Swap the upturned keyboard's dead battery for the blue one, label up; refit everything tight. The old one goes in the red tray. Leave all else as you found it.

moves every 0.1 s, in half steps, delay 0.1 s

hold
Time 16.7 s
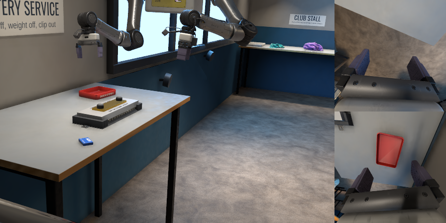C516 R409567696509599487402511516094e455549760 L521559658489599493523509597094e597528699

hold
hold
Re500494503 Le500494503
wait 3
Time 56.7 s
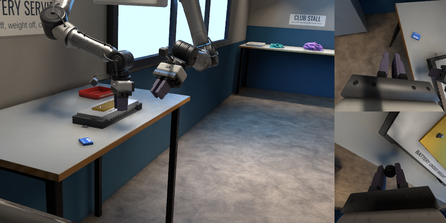C516 R461598577500600500468500595025e393524612 L494572534451571449427500569012e543551634

R505542496500600500500
R503546500500598500500
R502546501499590502500
R500542500499576502500
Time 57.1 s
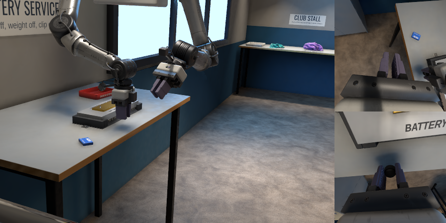C516 R463607576500600501541499591025e400531619 L494572534451571449427500569012e543551634

R500532500498546499500
R500522500498518499500
R498512499
hold
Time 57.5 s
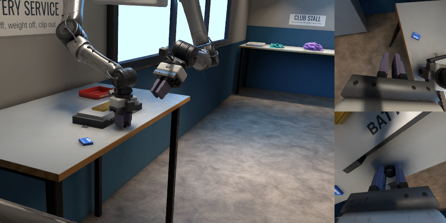C516 R463614576500600500572500570025e405535623 L494572534451571449427500569012e543551634

R500502500
hold
hold
R500502500500500500521
Re499496494
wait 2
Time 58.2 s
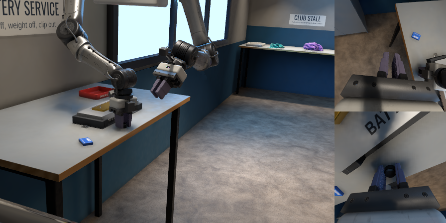C516 R463614576500600500572500569025e405535623 L494573534451571449427500569012e543551634

hold
hold
R500490500
R500474500
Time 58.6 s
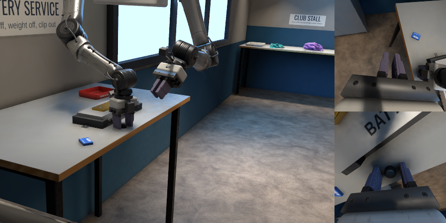C516 R463615576500600500572500569046e405535622 L494572534451571449427500569012e543551634

R498454499500514500500
R498430499500540500500
R499418504500566500500
R499420512500588500500
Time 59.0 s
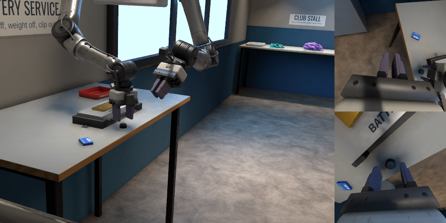C516 R463605576500600500581500559046e400534622 L494572534451571449427500569012e543551634

R496436528502600501500e480520525
R492462547502604501500
R488484564500606500500
R485496575500606500500
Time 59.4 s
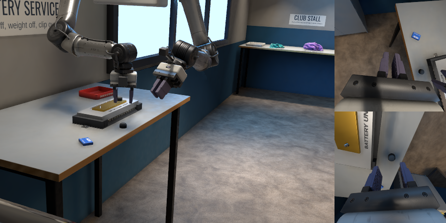C516 R462591581500600500600500492046e395539627 L494572534451571449427500569012e543551634

R485500577500606500500
R485502577500606500500e504546596
R485504577500604500500e508540600
R485502577500604500500e516536606
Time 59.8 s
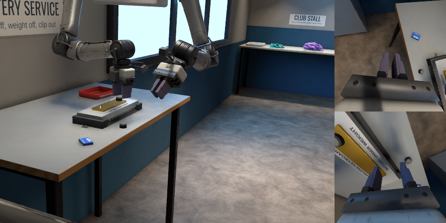C516 R459590597500600500564500423046e394550647 L494572534451571449427500569012e543551634

R487502579503606500500e524532612
R487502576502604501500e528524613
R485502575500602500500e533514617
R488500571500600500500e556504633
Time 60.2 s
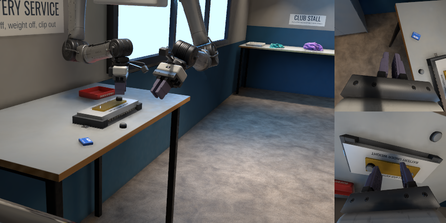C516 R456590614500600500490500400046e399557671 L494572534451571449427500569012e543551634

R489500563500586500500e585490635
R493500548500564500500e590480613
R496500528500538503500e566480569
R498500509500516503500e532490527
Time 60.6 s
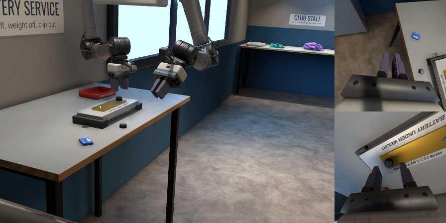C516 R453590628501600500433501426046e414555698 L494573534451571449427500569012e543551634

hold
hold
hold
hold
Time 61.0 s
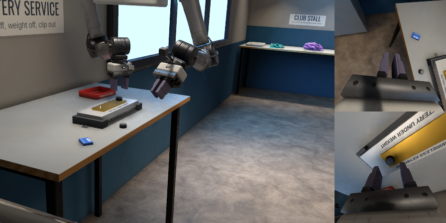C516 R453590629500600500428500431046e418554702 L494572534451571449427500569012e543551634

hold
R500516500500500500494e513496510
R500530500e525492517
R502538501e529490518
R500542500e527490514
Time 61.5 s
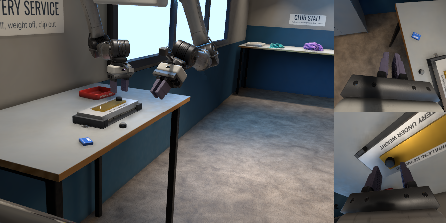C516 R453593629500600500428500431043e421553703 L494572534451571449427500569012e543551634

R500536500e517494508
R500526500
R500514500
hold
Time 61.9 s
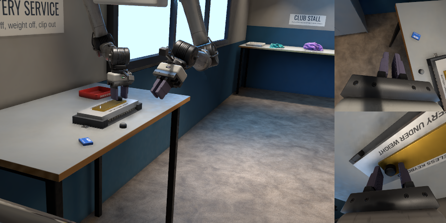C516 R453601629500600501428500431040e425552705 L494572534451571449427500569012e543551634

hold
hold
R500500500500500500460
hold
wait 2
